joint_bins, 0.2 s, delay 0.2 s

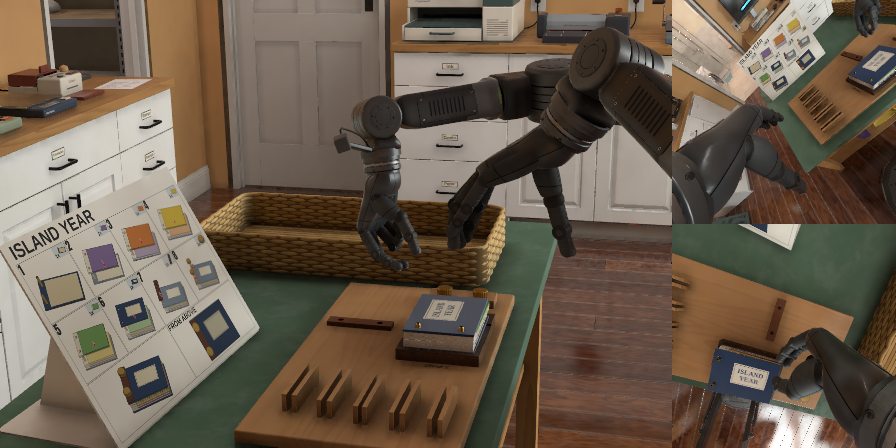R joints 94 37 -96 62 107 -87 51, 530 -225 130, -63 42 -65, 62 -22 -75, 22, tips 15 28 125, 23 66 125, 7 65 126, -10 40 66, -21 39 60. L joints 111 70 -77 133 -92 82 -132, 371 218 302, 0 0 -100, -95 31 0, 96, tips 15 12 123, 21 -106 124, 4 -106 125, -13 -107 122, -28 -104 102. Torso joints 278. Base. Camera 390 1337 667, 15 -94 -29, -99 -15 -3

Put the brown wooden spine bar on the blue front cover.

123 128 138 129 124 141 74 60 128 128 128 128 128 128 128 128 128 128 128 128 128 128 128 128 128 128 128 128 128 128 255 128 128 128 128 128 128 128 128 128 128 128 128 128 128 128 128 128 128 128
